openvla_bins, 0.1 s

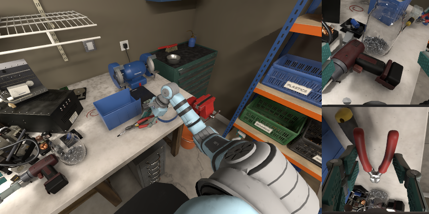R -68 69 699, -46 59 66, 38 80 -45, 54. L -519 253 454, 38 -39 84, 91 -2 -42, 120. Camera 629, 0 -73 -69

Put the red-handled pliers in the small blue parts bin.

118 114 125 141 123 119 80 128 128 128 128 128 128 255
